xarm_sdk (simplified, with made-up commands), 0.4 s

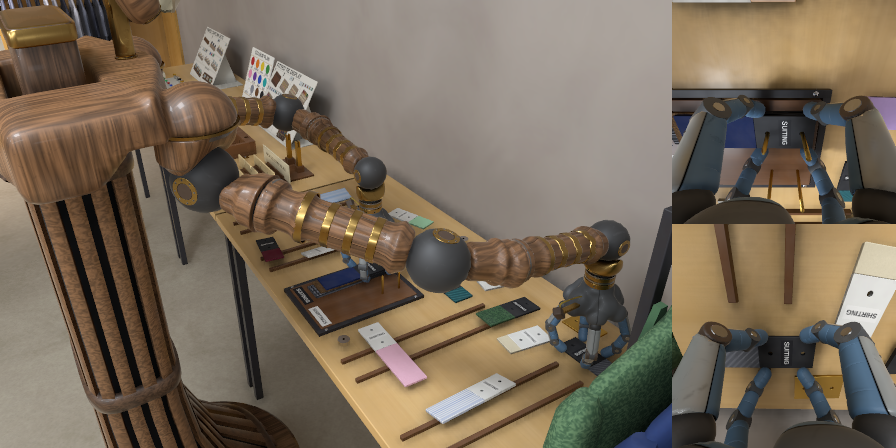R 771 -618 19, 0 0 -100, 72 69 0, 69, tips 0 -44 178, 46 -2 178, -2 45 178, -44 2 178. L 543 -95 34, 0 1 -100, 74 68 1, 80, tips 0 50 178, 50 1 178, 0 -49 178, -50 0 178. Base. Camera -183 -1224 928, 42 76 -49, 86 -50 -4
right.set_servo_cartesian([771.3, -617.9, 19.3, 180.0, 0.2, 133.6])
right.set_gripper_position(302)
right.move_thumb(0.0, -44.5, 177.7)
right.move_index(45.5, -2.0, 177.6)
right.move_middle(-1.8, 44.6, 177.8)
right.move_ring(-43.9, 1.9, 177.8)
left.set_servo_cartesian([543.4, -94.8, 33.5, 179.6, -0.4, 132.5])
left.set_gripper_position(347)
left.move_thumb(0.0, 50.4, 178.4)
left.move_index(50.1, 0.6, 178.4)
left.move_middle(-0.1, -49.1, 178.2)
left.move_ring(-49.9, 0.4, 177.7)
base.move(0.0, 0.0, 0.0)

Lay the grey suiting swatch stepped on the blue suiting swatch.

right.set_servo_cartesian([770.5, -617.3, 26.5, 180.0, 0.1, 133.3])
right.set_gripper_position(237)
right.move_thumb(0.0, -41.5, 177.1)
right.move_index(39.1, 0.3, 175.8)
right.move_middle(0.3, 38.1, 175.9)
right.move_ring(-36.7, -0.2, 175.8)
left.set_servo_cartesian([543.7, -95.2, 33.0, 179.6, -0.4, 132.5])
left.set_gripper_position(282)
left.move_thumb(0.0, 49.4, 177.9)
left.move_index(47.6, -0.9, 177.9)
left.move_middle(1.4, -47.1, 177.7)
left.move_ring(-47.4, 1.9, 177.2)
